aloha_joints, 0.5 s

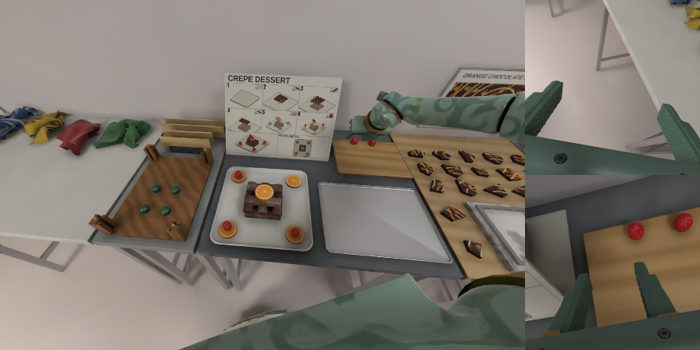R joints 101 65 -120 85 -128 49 43, 575 -499 110, 52 -19 -83, -34 -94 0, 46. L joints 118 129 -74 127 101 -100 -119, 240 641 372, 58 50 -65, 65 -76 -1, 102. Torso joints 378. Base. Head -15 50. Camera 126 -20 550, 62 -17 -77, -26 -97 0
[2.060, 2.256, -1.300, 2.209, 1.762, -1.753, -2.073, 0.93, 1.766, 1.137, -2.092, 1.481, -2.231, 0.862, 0.750, 0.42, 0.378, 0.000, 0.000, 0.000, -0.262, 0.873]

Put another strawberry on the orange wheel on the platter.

[2.058, 2.254, -1.294, 2.208, 1.766, -1.756, -2.071, 0.93, 1.733, 1.085, -2.105, 1.229, -1.966, 0.742, 0.510, 0.42, 0.376, 0.000, 0.000, 0.000, -0.261, 0.873]
